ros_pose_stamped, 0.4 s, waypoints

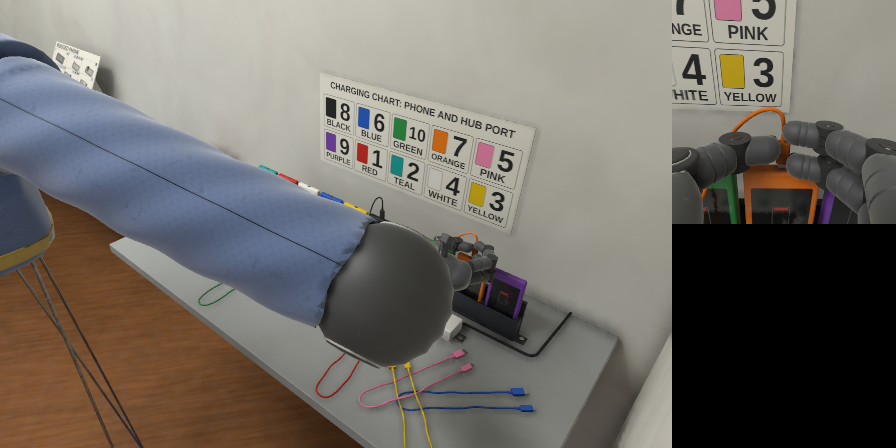R 864 -527 1034, 99 6 -12, 6 -100 -1, 3, tips 0 -14 158, 15 8 161, -15 13 161. Base. Camera 39 -950 1661, 58 61 -54, 73 -69 1
pose: {position: {x: 0.8640, y: -0.5270, z: 1.0338}, orientation: {x: -0.747, y: -0.018, z: -0.664, w: 0.025}}
gripper: {position: 0.0026}
thumb: {thumb_x: 0.0000, thumb_y: -0.0145, thumb_z: 0.1585}
index: {index_x: 0.0152, index_y: 0.0082, index_z: 0.1613}
middle: {middle_x: -0.0152, middle_y: 0.0130, middle_z: 0.1605}
base: {forward: 0.0000, left: 0.0000, turn_left: 0.000}

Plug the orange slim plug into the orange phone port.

pose: {position: {x: 0.8636, y: -0.5275, z: 1.0213}, orientation: {x: -0.747, y: -0.011, z: -0.664, w: 0.033}}
gripper: {position: 0.0000}
thumb: {thumb_x: 0.0000, thumb_y: 0.0073, thumb_z: 0.1434}
index: {index_x: 0.0152, index_y: -0.0109, index_z: 0.1482}
middle: {middle_x: -0.0152, middle_y: -0.0061, middle_z: 0.1494}
